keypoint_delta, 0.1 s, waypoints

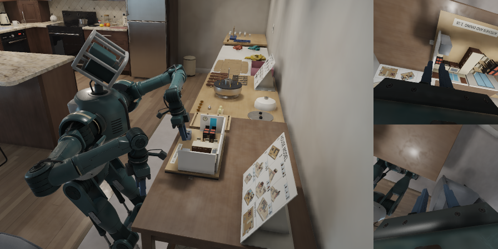R -157 667 789, 0 100 1, 43 1 -90, 39. L -1 642 1125, 26 96 -6, 21 1 98, 17. Base. Camera 855, 1 46 89, 100 -1 0

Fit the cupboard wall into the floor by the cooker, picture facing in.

R501501501500499499500499499 L496499501498500500498500500 B500500500
